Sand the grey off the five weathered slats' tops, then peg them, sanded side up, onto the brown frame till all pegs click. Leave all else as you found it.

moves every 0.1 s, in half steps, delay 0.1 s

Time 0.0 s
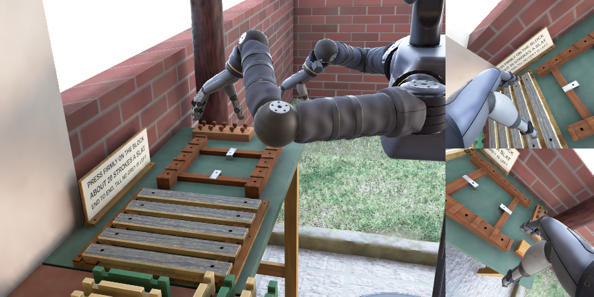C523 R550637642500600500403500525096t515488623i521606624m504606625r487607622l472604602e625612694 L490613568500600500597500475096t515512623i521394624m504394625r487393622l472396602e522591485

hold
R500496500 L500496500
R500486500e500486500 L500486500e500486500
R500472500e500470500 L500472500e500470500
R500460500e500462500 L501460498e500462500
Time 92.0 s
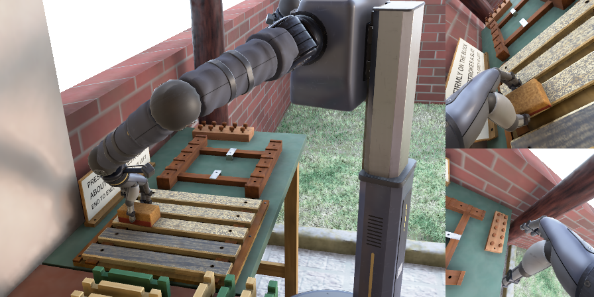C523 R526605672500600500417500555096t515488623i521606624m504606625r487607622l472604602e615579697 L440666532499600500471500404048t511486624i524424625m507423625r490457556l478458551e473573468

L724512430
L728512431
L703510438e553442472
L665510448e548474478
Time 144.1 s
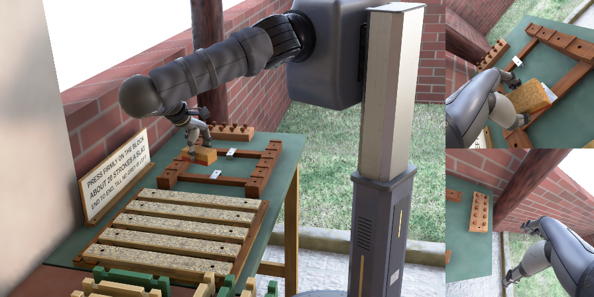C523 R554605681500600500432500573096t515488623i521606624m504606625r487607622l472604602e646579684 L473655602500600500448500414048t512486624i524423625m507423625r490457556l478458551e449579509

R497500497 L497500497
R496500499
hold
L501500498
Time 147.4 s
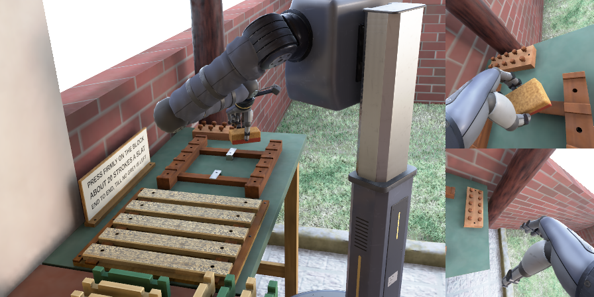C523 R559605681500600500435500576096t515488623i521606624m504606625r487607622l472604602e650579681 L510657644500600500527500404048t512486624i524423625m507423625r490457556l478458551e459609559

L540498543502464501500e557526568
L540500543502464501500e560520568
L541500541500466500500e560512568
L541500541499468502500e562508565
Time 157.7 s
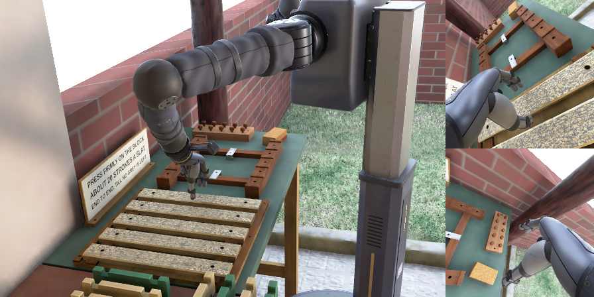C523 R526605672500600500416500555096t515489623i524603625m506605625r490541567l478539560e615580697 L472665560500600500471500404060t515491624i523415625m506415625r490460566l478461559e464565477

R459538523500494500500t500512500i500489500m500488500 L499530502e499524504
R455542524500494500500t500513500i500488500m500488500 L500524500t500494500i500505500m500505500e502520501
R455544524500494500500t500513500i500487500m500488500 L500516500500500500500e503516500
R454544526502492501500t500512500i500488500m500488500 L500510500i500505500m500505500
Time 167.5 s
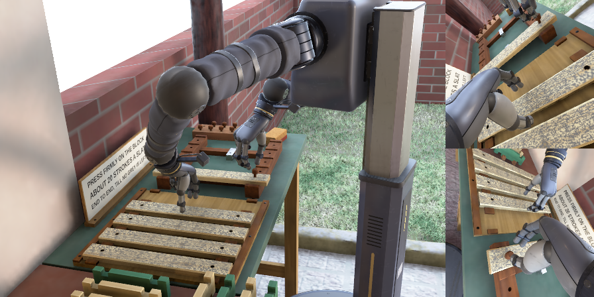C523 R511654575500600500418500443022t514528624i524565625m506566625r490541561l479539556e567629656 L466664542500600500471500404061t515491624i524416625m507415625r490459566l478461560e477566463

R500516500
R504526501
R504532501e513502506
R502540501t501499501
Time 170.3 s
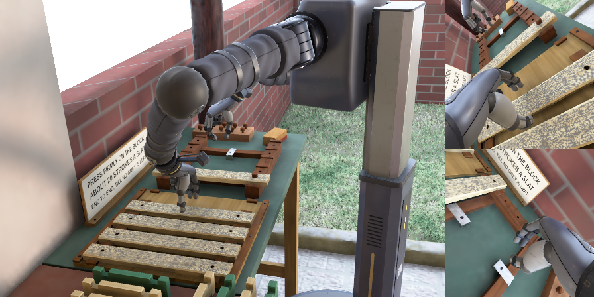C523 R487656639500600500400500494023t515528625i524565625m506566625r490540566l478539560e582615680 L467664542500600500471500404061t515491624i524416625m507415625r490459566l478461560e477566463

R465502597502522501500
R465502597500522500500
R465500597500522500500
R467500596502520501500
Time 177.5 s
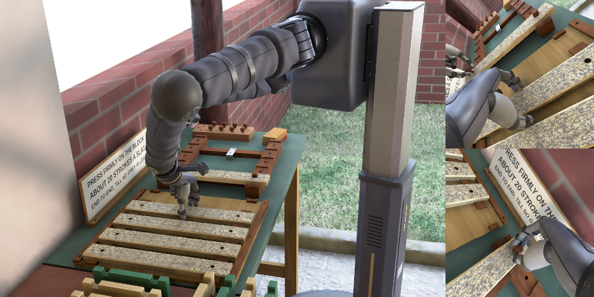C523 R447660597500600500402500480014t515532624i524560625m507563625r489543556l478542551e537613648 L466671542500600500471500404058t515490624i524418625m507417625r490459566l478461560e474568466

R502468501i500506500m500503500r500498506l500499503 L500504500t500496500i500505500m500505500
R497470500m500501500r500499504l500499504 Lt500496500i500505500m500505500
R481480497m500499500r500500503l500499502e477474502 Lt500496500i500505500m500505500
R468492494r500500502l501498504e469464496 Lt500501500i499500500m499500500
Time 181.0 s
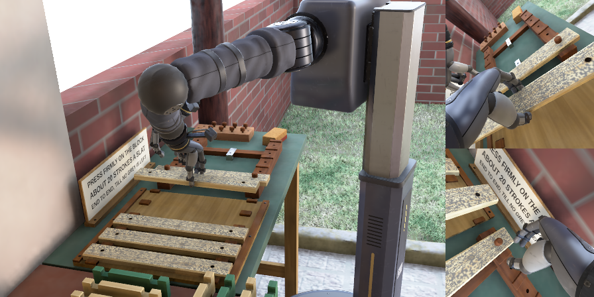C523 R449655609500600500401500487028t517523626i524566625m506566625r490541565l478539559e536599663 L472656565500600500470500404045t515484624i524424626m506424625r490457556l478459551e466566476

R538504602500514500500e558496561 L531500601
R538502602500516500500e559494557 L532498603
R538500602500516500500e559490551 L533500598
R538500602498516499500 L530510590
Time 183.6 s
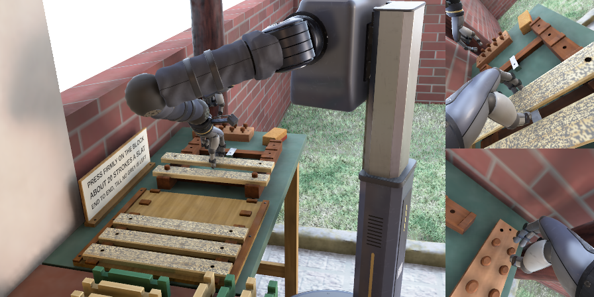C523 R482659699500600500404500529023t515528625i524566625m506566625r490541565l478539559e583590696 L485663604500600500471500404044t515484624i524424626m506424625r490457556l478459551e452581513

R500512500 L502506501
R501522498 L503512503
R501526498 L503514500
R500524500t500504500i500495500m500495500e494504498 L500510500
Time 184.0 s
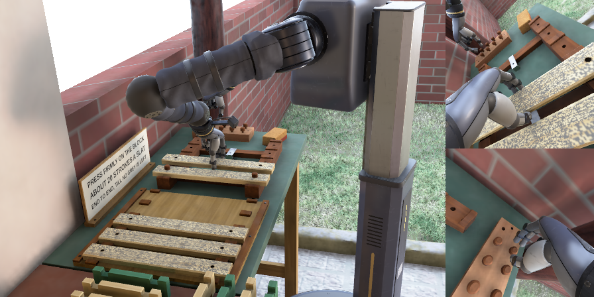C523 R482662699500600500404500529023t515528625i524566625m506566625r490541565l478539559e582591695 L486665604500600500471500404044t515484624i524424626m506424625r490457556l478459551e453582514

R500520500t500505500 L500508500
R500512500i500494500m500495500 Lt501482497i499510498m500509498l500499500
Rt500505500i500494500m500494500 Lt500494499i500503499m500503499l500499500
R500502500t499505500i500494500 L501498498t500501500i500499500m500499500l500501500
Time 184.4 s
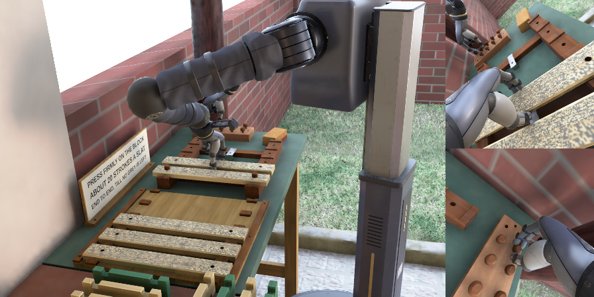C523 R482666699500600500404500529014t516532625i524561626m506561626r490541565l478539559e581592694 L486666604500600500471500404045t515484624i523424626m506424625r490457556l478459551e453583514

Rt499500500i500494500m500500499 Lt500502500i500498500m500498500l500501500
Rt500507498i499497499m500497498l501500500 L500496500t500503500i500497500m500497500
R503496500t502516494i498494497m499493496r500500498l501500498 L499490502t500504500i500496500m500496500
R503486500t503522492i498492496m499490496r500500497 L499482502t500503500i500496500m500496500r500501502l501500503
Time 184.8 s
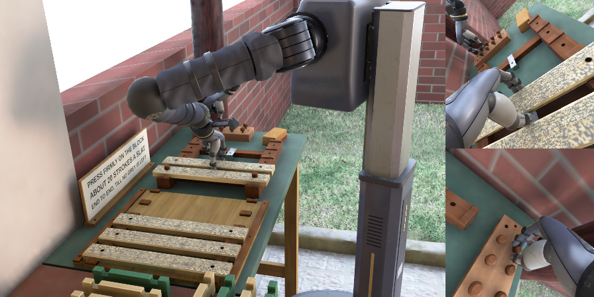C523 R482666699500600500404500529011t515532625i524557626m506560625r490541565l479539559e581592694 L486665604500600500471500404051t515487624i524421625m506421626r490457556l478459551e453583514

R500462500t502517494i498493497m499491497l501500497 L500474500t500501500r500502506l501501503
R501442496t502515495i498492497r500500497 L501466496t500502500i500496500m500496500r500501504l501501506
R508432475r500500497l501501497 L496462480t500502500r500501503
R517434454m500491496 L487462460r500500502l501501504
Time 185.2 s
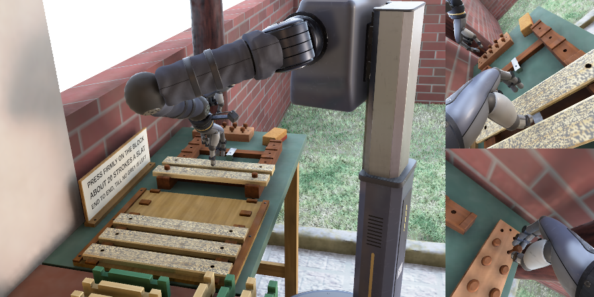C523 R482657698500600500404500529009t515534624i524558626m506559626r490541562l479539556e583589696 L486659603500600500471500404058t515490625i524417625m506417626r490459561l478460556e452580513

R525458426500494500500t501516495i499491497r500501497l500500498 L481476433
R532484409500488500500t501518493i498490496m500490495l500500498 L473492413r500500502l500500502
R536498401500482500500t502521492i498489496m500489495r500501497l500500498e518502500 L469500401r500500502
R536500398500476500500t502522492l500501498e513500501 L469500401r500500502l500500501
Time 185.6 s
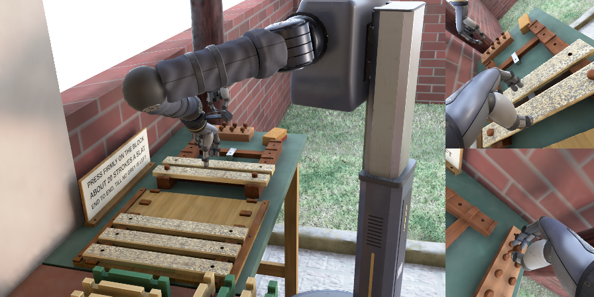C523 R488649681500600501403500523009t515534624i524558625m506559625r490541559l479540553e588587697 L480655587500600500471500404061t515491625i524416625m506415625r490459563l478461559e455573498

R534500400498472499500r500501498e508502499 L471502403r500500502
R536500401498470499500l500501499e503506497 L471502403
R536500401500470500500 L469502401
R536500401500468500500 L469502401
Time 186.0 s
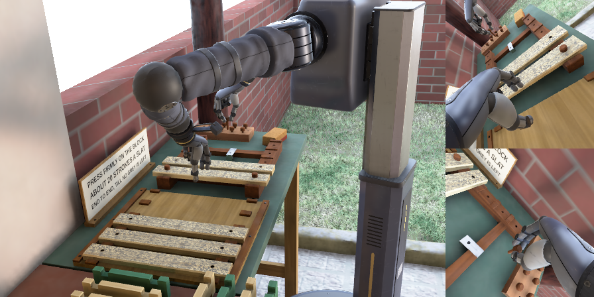C523 R496649659500600501400500502009t516535624i524558625m506559626r490542557l478541552e590588697 L474655565500600500471500404061t515491625i524416625m506415625r490459565l478461560e465566477

R534498400498468499500 L472502401
R534498400498468499500 L471502403
R536500401498468499500 L468502403
R535500403500468500500e471516491 L470504404
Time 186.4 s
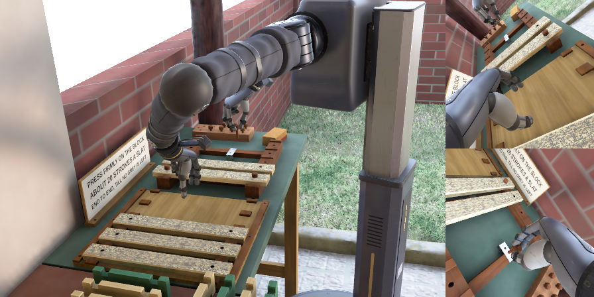C523 R504649636500600500403500478009t516535624i524558625m506559626r490542557l478541551e588591696 L467655543500600500471500404061t515491625i524416625m506415625r490459565l478461560e479564461

R535500403500468500500 L474516411
R533498401498470499500 L478528425
R534498400498472499500 L486540456
R535498403500474500500 L493542483
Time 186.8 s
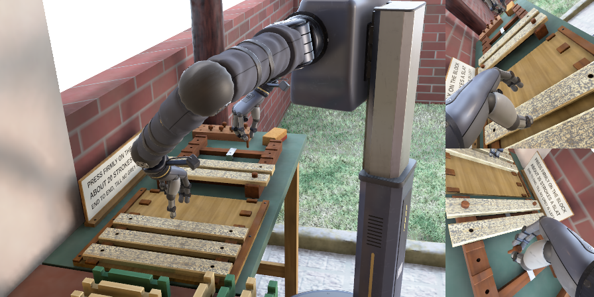C523 R512649614500600500411500455009t516535624i524558625m506559626r490542557l478541551e581596692 L462660525500600500471500404061t515491625i524416625m506415625r490459565l478461560e489562455

R532500411499480502500 L498526499
R527504423497488500500e458536463 L499508502
R519512448498494499500 L502500501
R510518474
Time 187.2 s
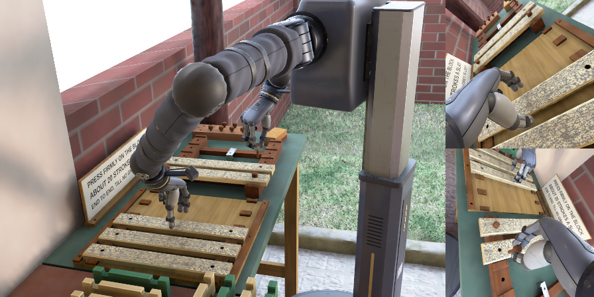C523 R518649596500600500417500444009t516535624i524558625m506559626r490542557l478541551e571605685 L461665525500600500471500404061t515491625i524416625m506415625r490459565l478461560e486563457

R505512491500500500500
R501504498
hold
hold
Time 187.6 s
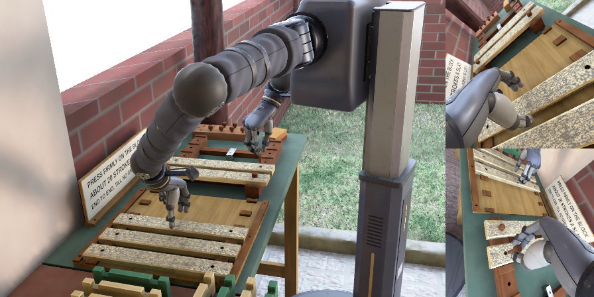C523 R519651594500600500417500444009t516535624i524558625m506559626r490542557l478541551e570608682 L461665525500600500471500404061t515491625i524416625m506415625r490459565l478461560e486563457

R501506498
R501514498
R503516500
R502512501
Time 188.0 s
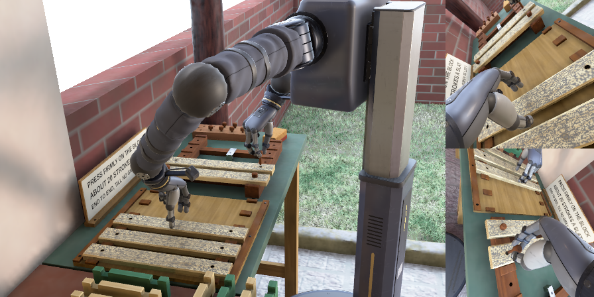C523 R519653593500600500417500444009t516535624i524558625m506559626r490542557l478541551e570609682 L461665525500600500471500404061t515491625i524416625m506415625r490459565l478461560e486563457

R500512500t502521492m499488494r500501499l500501499
R500514500
R500514500
R500514500
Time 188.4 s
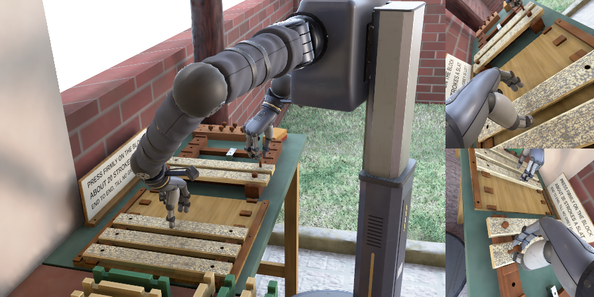C523 R519656593500600500417500444008t516535624i524558625m505559625r490543556l478542551e571610682 L461665525500600500471500404061t515491625i524416625m506415625r490459565l478461560e486563457

R500520500
R502522501
R502514501
R502506501
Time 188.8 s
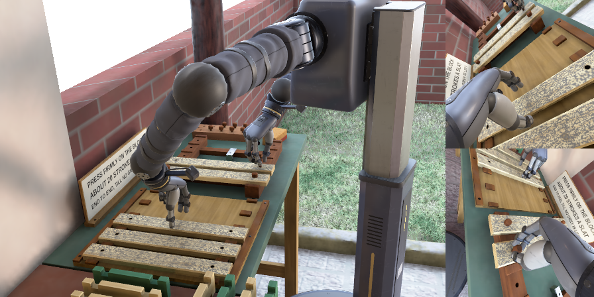C523 R519660593500600500417500444008t516535624i524558625m505558625r490543556l478542551e573611681 L461664525500600500471500404061t515491625i524416625m506415625r490459565l478461560e486563457

hold
Rt501521492i497488495
Rt501516495i498491497m500492497
R500502500t500506498i499497499m500497499
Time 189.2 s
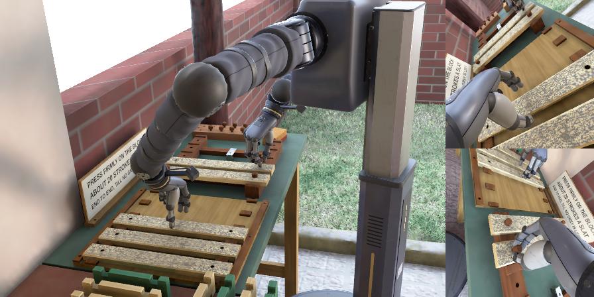C523 R519660593500600500417500444008t515535624i524557625m505558625r490543556l478542551e573611681 L461665525500600500471500404061t515491625i524416625m506415625r490459565l478461560e486563457

Rt500499500i500501500m500501500
R498502499t500498500i500502500m500502500
R500500500t500497500i500503500m500503500
R500490500t500497500i500504500m500504500
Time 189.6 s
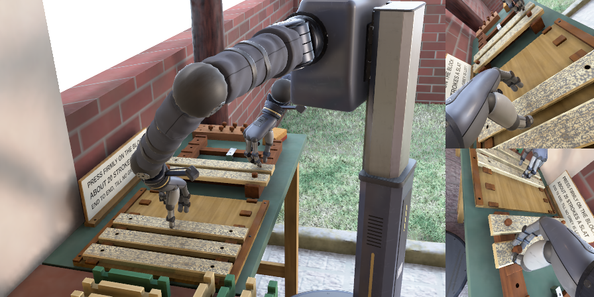C523 R519660593500600500417500444013t515532624i524559626m505560625r490543556l478542551e573611681 L461665525500600500471500404061t515491625i524416625m506415625r490459565l478461560e486563457

R500478500t500495500i500506500m500506500r500498504l500498504
R500470500t500497500m501504500r500499504l500499503
R497470497r500498507l501498506
R484482488l501499502e470494495
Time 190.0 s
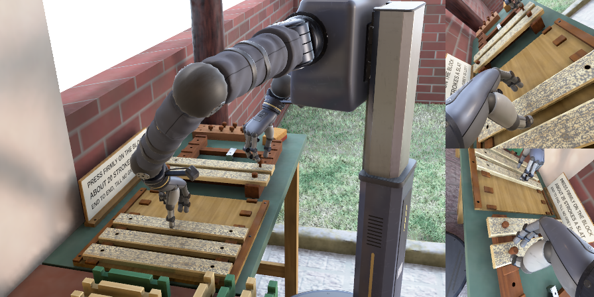C523 R519655593500600500417500444023t515528624i524565626m506566625r490542559l478541554e572610681 L461664525500600500471500404061t515491625i524416625m506415625r490459565l478461560e486563457

R473494482r500500504l500500502
R481502486r500500502l500500502
R494506495r500500502
R502516501
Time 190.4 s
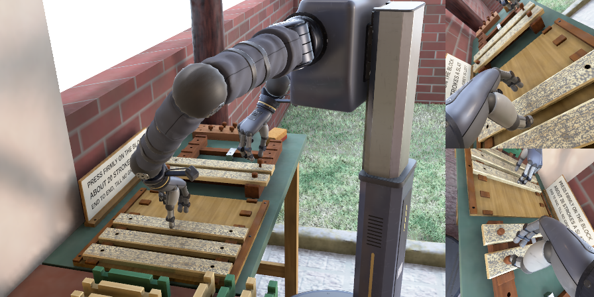C523 R515654590500600500417500444023t515528624i524566626m506566625r490541564l478540557e566610679 L461665525500600500471500404061t515491625i524416625m506415625r490459565l478461560e486563457

R503526503r500500502l500500502
R502532501 L500500500
R502538501
R502536501l501499501
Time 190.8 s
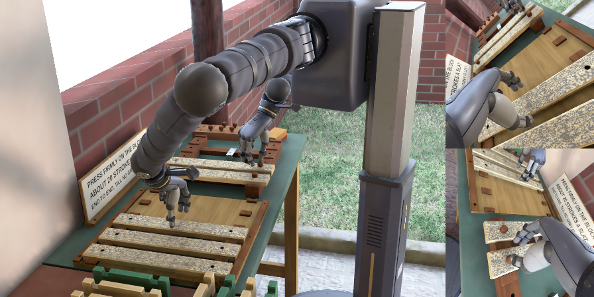C523 R515659590500600500417500444022t515529624i524566626m506566625r490541566l478540559e568611679 L461664525500600500471500404061t515491625i524416625m506415625r490459565l478461560e486563457

R503538503
R503540505
Rt502498502
hold
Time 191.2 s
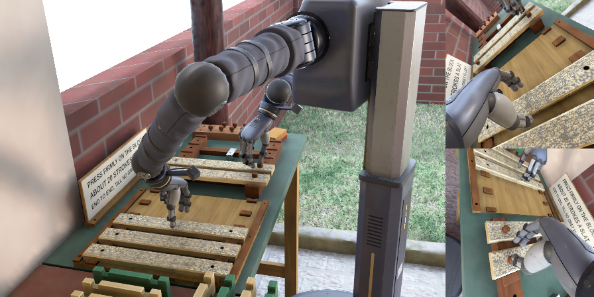C523 R516659590500600500418500443021t513530623i524566626m506566625r490541566l479539560e568612678 L462664524499600500471500404061t515491625i524416625m506415625r490459565l478461560e486563457

Rt503496503
R499534504
R500512506t504496503
R499488510t504495503
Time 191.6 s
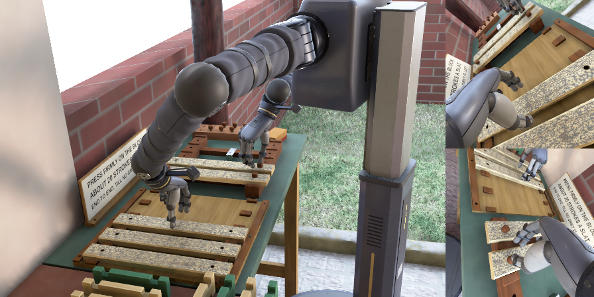C523 R516659590501600501418501443020t514530624i524566626m506566625r490541566l479539560e567612678 L462665524500600500471500404061t515491625i524416625m506415625r490459565l478461560e486563457

R489478530499510502500
R481476555499518502500t500499500e522470530
R474486578499522502500t498502498e534462537
R465496594500524503500e541464538
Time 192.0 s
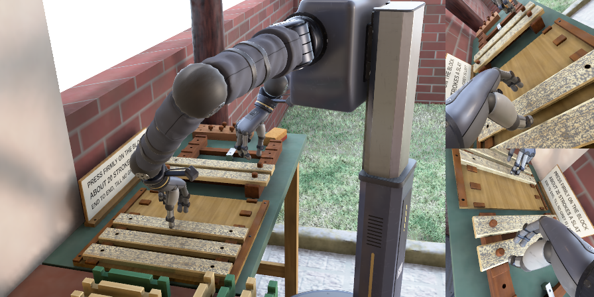C523 R513655599501600500413501451025t517526626i524566626m506566625r490541566l479539560e570609682 L461664524500600500471500404061t515491625i524416625m506415625r490459565l478461560e486563457

R461502599499526502500e542466534
R461502599500526500500
R461502599500528500500
R463500597500528500500
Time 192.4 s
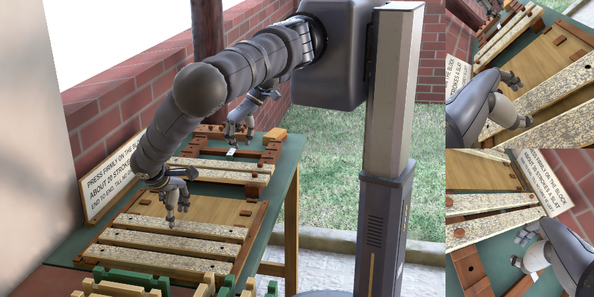C523 R504656621500600500405500469023t515527624i524566626m506566625r490541566l479539560e579601690 L461664525500600500471500404061t515491625i524416625m506415625r490459565l478461560e486563457

R464500599502528501500
R463502600502530501500
R461502599500530500500
R463500597500528500500e505482510
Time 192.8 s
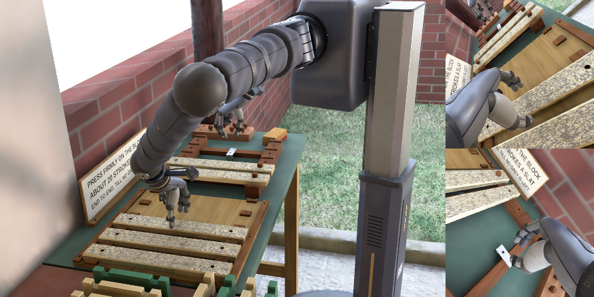C523 R496656643500600500400500492023t515527624i524566626m506566625r490541566l479539560e584596693 L461664525500600500471500404061t515491625i524416625m506415625r490459565l478461560e486563457

R463500597500528500500e501482508
R463500600502528501500e496488505
R464502599502526501500e495490503
R465502597500524500500
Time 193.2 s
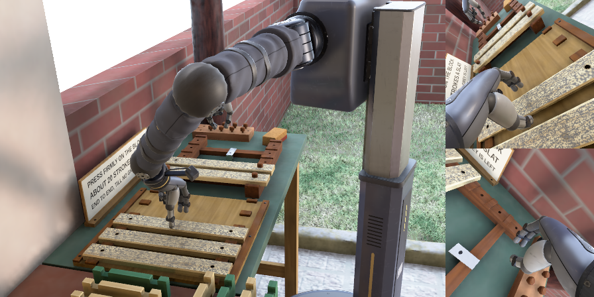C523 R488656665500600500401500513023t515527624i524566626m506566625r490541566l479539560e585593695 L461665525500600500471500404061t515491625i524416625m506415625r490459565l478461560e486563457

R462502595500522500500
R466504587501520498500
R476512564502512501500
R484520539502504501500
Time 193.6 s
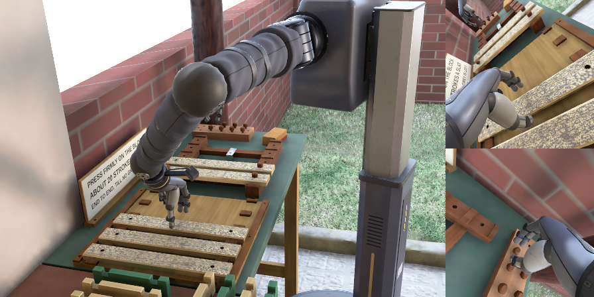C523 R480657685500600500404501529023t515527624i524566626m506566625r490541566l479539560e581591695 L461665525500600500471500404061t515491625i524416625m506415625r490459565l478461560e486563457

R494516519
hold
R501502498
hold
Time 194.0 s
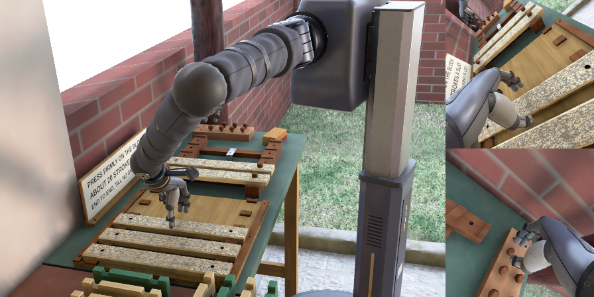C523 R479659689500600500404500529023t515527624i524566626m506566625r490541566l479539560e579592694 L461665525500600500471500404061t515491625i524416625m506415625r490459565l478461560e486563457

hold
hold
R501508498
R501518498
R501526498
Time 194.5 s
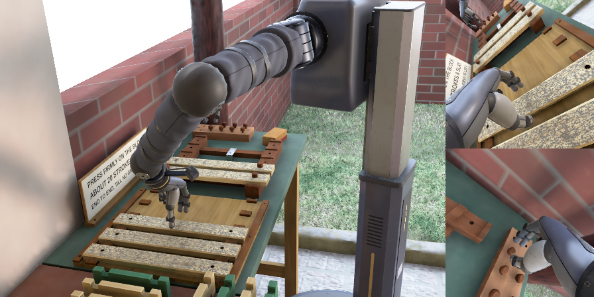C523 R479660689500600500404500529023t515527624i524566626m506566625r490541566l479539560e580593694 L461665525500600500471500404061t515491625i524416625m506415625r490459565l478461560e486563457

R500526500t500504500i500495500m500496500
R502520501t500505500i500494500m500495500
R500512500i500494500m500495500
R500506500t500504500i500494500m500495500
